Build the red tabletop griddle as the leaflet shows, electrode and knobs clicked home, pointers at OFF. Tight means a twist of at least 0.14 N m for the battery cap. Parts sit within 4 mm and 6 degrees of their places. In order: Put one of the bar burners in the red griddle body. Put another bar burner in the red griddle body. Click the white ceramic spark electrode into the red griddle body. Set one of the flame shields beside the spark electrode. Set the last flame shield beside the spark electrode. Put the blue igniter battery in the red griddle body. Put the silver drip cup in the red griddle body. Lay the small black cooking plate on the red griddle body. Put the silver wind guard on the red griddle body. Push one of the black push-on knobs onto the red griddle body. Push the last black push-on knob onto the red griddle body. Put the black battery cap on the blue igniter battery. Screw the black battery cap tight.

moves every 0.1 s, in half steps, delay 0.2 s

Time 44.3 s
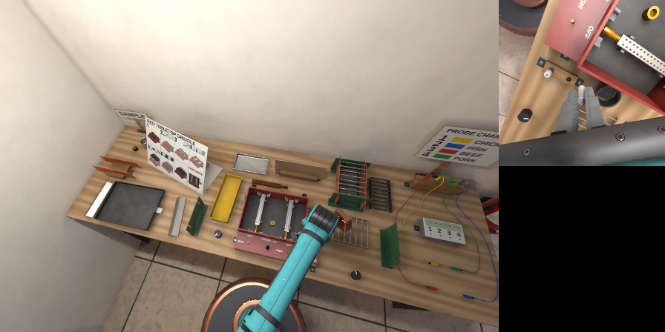C559 R548741306501600500450500587011

R384540574502546501500
R385546572502546501500
R388552569502544501500
R401554562501538503500
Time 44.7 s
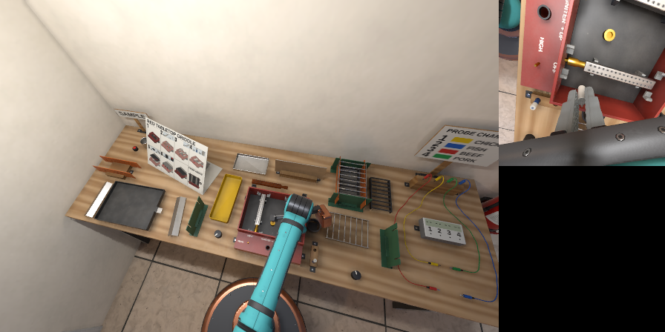C559 R531743317501600500472500596011

R416556551501528503500
R441554536
R465548519
R483536508
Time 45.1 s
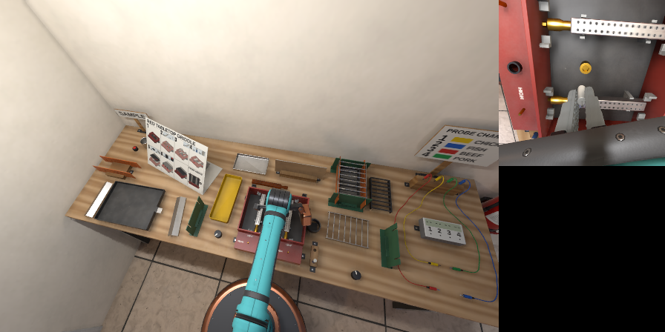C559 R515751327501600500494500600011

R496522500500502500500
hold
hold
hold
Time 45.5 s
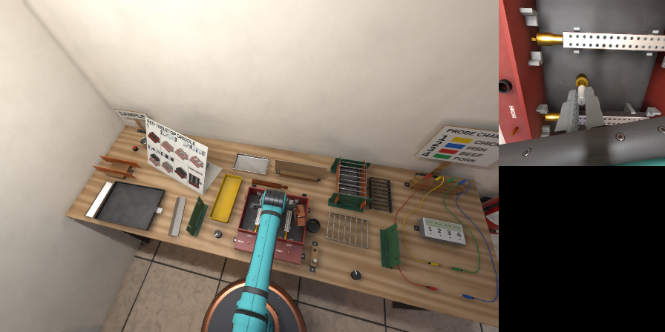C559 R511757330500600500497500600011

R498498499
hold
R498504499
R499516497
R499524497
R499526497
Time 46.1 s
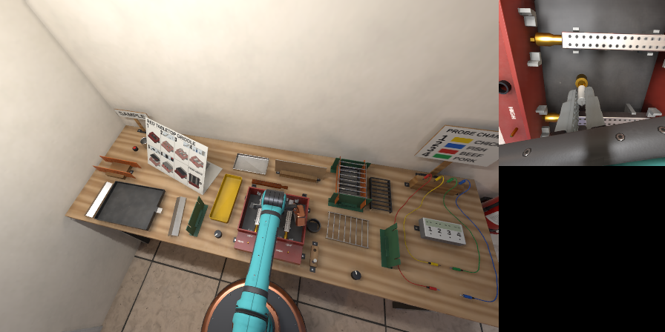C559 R511758330500600500497500600011

R501524498
R501522498
R501518498
hold
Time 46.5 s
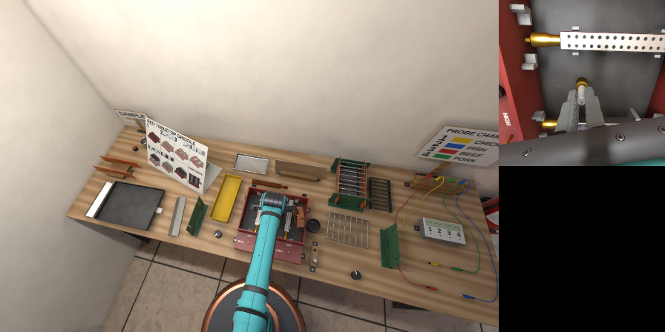C559 R511762330500600500497500600011

hold
hold
hold
R498506499
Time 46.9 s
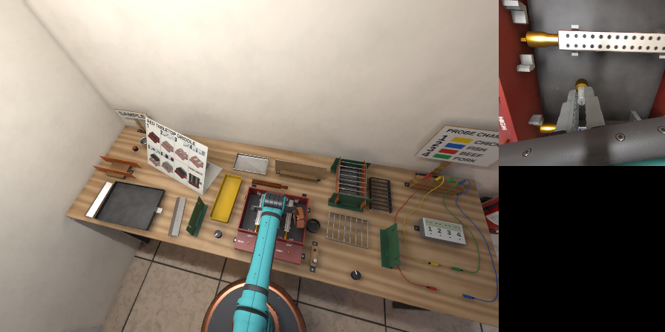C559 R511764330500600500497500600011

R498514499
R498520499
R499520497
hold
hold
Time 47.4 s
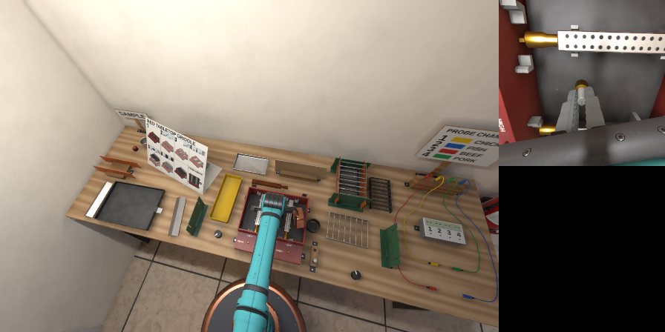C559 R511765330500600500497500600011

R498512499
R498504499
R498498499
R498492499
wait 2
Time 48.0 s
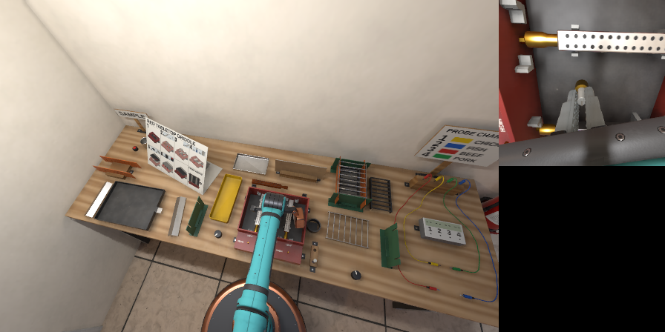C559 R511765330500600500497500600011

hold
R499494497502500501540
R498496499502500501540
R499500497500500500540
R501498498500500500523
R501478498
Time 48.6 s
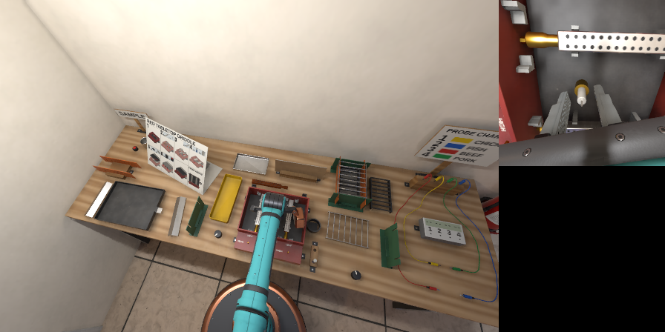C559 R511765330500600500497500600046

R498452499500498500500
R486424498500496500500
R468406498500492500500
R433406497500480500500
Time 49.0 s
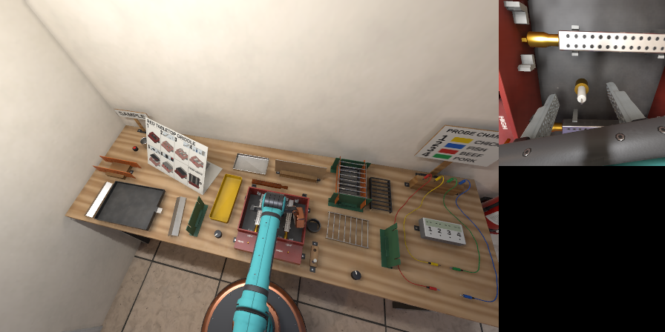C559 R511764330500600500497500600069

R400418497500468500500
R373440498500456500500
R358458498499452502500
R351472499499448502500
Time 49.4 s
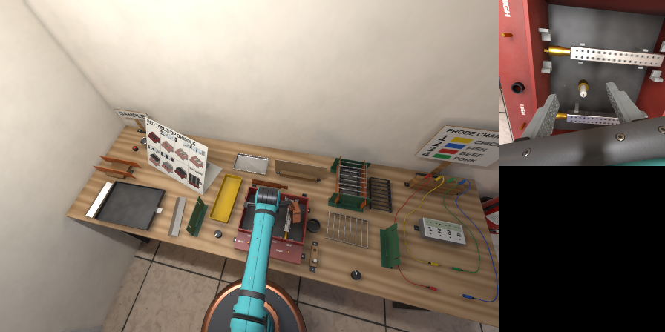C559 R505751330501600500491500600069

R347480497499448502500
R345486496499446502500
R345490496501446503500
R344490498501446503500
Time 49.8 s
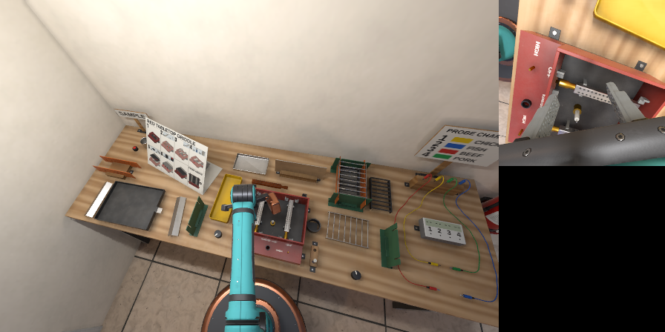C559 R481743330501600500463500593069

R344490498501448503500
R344490498499448502500
R345492496499448502500
R347492497499448502500
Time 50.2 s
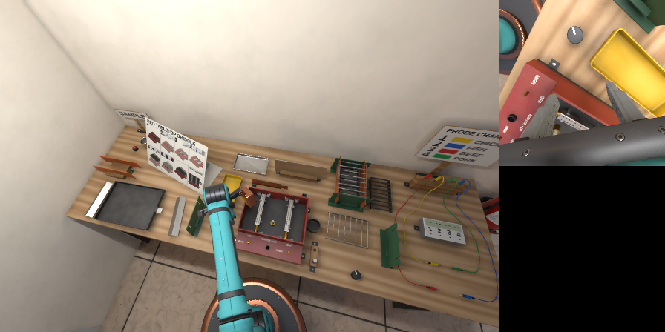C559 R457742330501600500439500579069

R345492496501446503500
R346492499501446503500
R344494498499446502500
R346500499499448502500
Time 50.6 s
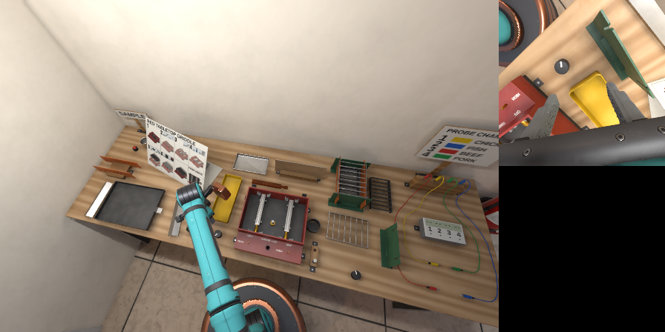C559 R434741330501600500419501559069

R347510497499448502500
R351526497499448502500
R360546497499448502500
R384566497499456502500
